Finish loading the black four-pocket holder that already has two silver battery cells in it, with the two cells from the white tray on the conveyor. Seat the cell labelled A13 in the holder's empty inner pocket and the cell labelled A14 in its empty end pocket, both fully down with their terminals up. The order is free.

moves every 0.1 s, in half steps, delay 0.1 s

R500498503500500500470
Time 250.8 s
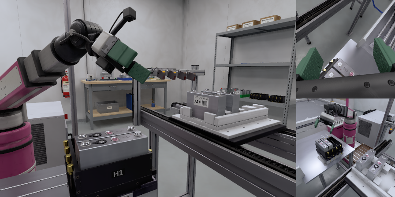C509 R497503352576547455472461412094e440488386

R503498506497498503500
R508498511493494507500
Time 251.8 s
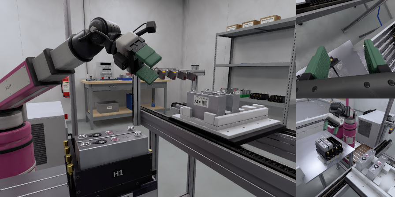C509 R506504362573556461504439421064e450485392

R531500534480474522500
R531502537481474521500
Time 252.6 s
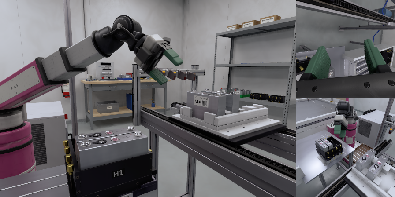C509 R519506377567568471552428453064e464481399

R529500536484470518500
R531500537484470518500
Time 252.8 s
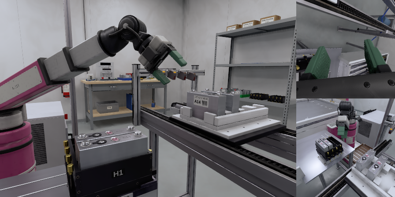C509 R522506381566570473561429464064e468480401

R532502536484470518500
R531504534484470518500
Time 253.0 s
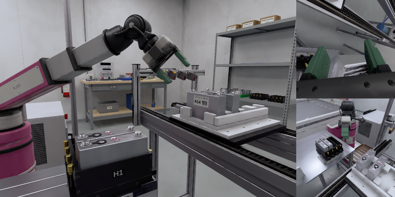C509 R526506384564573476569432475064e472479403

R531504537487472521500
R529506539488472522500
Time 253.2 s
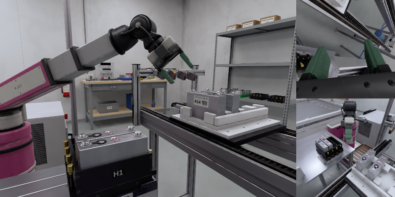C509 R529507388561576479575436487064e476479405

R531508537491472525500
R531510537493474527500
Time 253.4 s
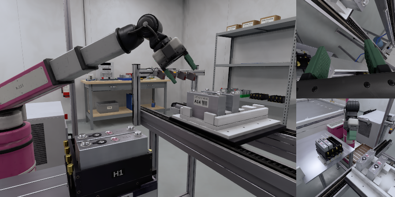C509 R532508392557580481581442497064e481477407

R531510537494476528500
R528510537495476530500
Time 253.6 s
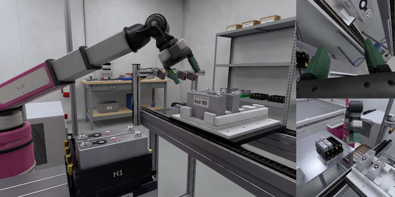C509 R535509396550585484587450506064e487476409

R528512537498476530500
R528512537498476530500
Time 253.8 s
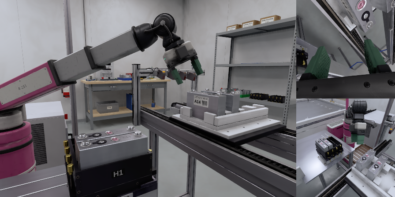C509 R538511399542590487591460515064e493475411

R528512537501476530500
R528512537501474530500
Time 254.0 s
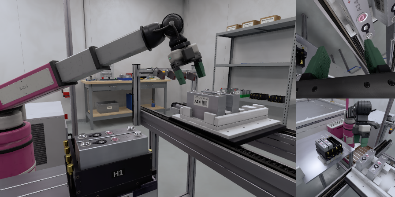C509 R541512403533594489593470523064e500474413

R528512537502474528500
R528512537504474527500
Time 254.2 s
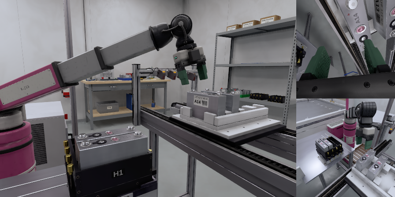C509 R544514407524597492593480532064e507474415

R526510536505476528500
R525508534505476526500
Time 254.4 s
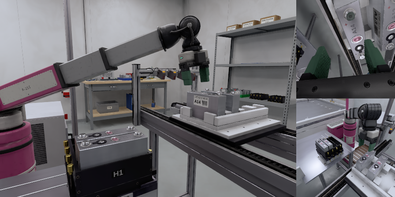C509 R546515411515599496591488540064e514474417

R521506530505480520500
R515506521504486516500
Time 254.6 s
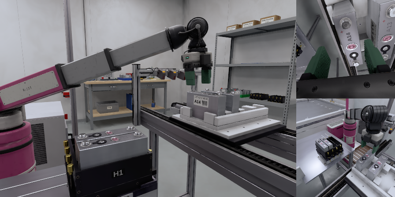C509 R549516414506600498588496547064e521474419

R508502511503492509500
R503500506501496504500
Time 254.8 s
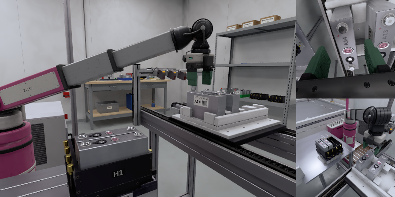C509 R550517415502600499586499550064e526475420

R500498503
hold
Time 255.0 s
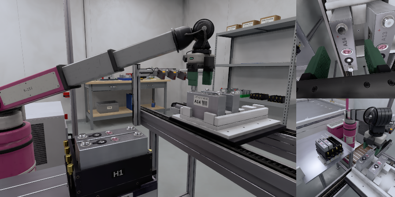C509 R550517416500600500585500552064e527475420

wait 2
R500496503
hold
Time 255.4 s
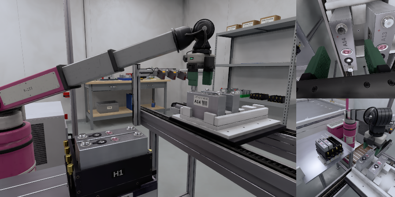C509 R551517416500600500585500552064e527475420

R500496503
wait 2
R500498500
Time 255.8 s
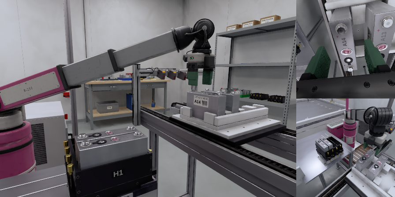C509 R551517416500600500585500552064e527475420

R503504492
R509512480500502500500
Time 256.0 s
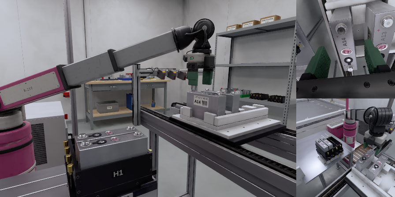C509 R551517416500600500585500552064e527475420

R513522473
R515528472
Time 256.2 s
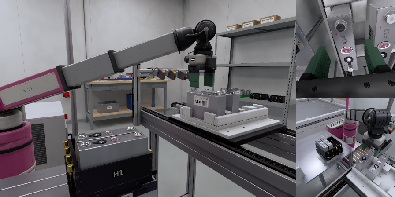C509 R552519413500600500586500551064e528476418

R509532480
R503532492
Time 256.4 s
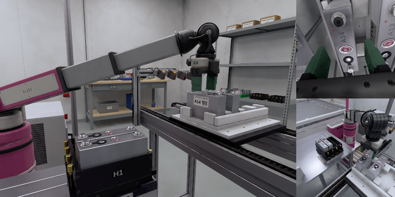C509 R553522410500600500586500551064e529479416

R500528500
R500522503
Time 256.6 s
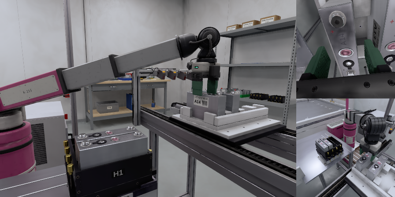C509 R553526410500600500586500551064e530482414

R500512503
hold
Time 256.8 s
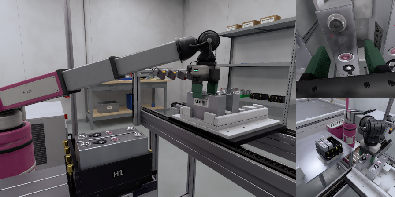C509 R553528410500600500586500551064e530485414

hold
R500496500500502500460
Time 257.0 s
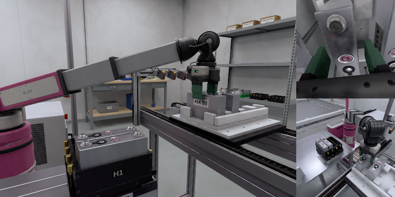C509 R553529410500600500586500551064e530485415

R500498500500502500460
R500498503500500500460
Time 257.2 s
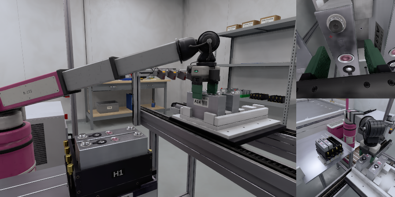C509 R553528410500600500586500550062e530485414

R500498503500498500460
R500498503500500500490
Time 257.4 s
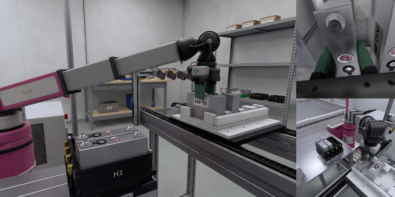C509 R554528410500600500586500551040e530485414

R499498501500500500490
R499498501500500500490
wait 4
R500482503
R500462503
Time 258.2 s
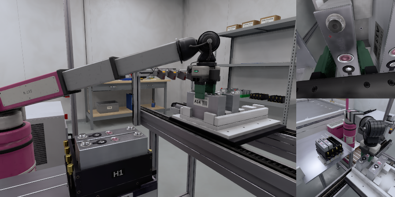C509 R554528410500600500586500551040e530485414

R499434501
R497406500
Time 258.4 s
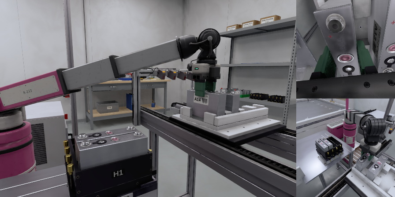C509 R554525410499600500586500551040e530483415

R490404498499504499500
R480420494499510499500
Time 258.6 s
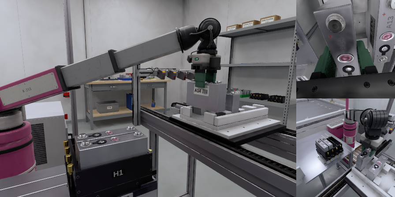C509 R553516410500600500586500550040e530476414

R462452487500520500500
R448472481500528500500
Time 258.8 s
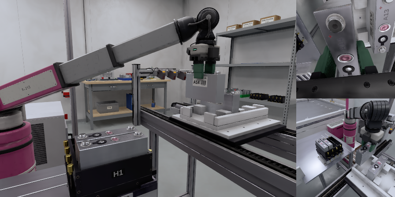C509 R551509408500600500589500546040e528469414

R434486475500534500500
R430490471500536500500
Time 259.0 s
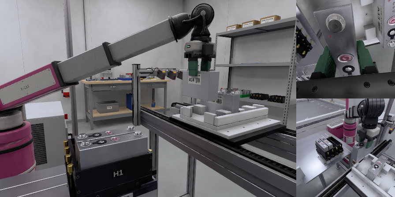C509 R545508406500600500593500536040e523467412

R425492469500538500500
R427490471499538499500
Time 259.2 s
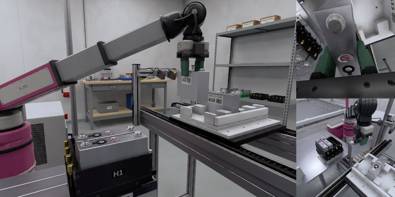C509 R537508403500600500597500523040e516467409

R427490471499538499500
R430490473500538500500
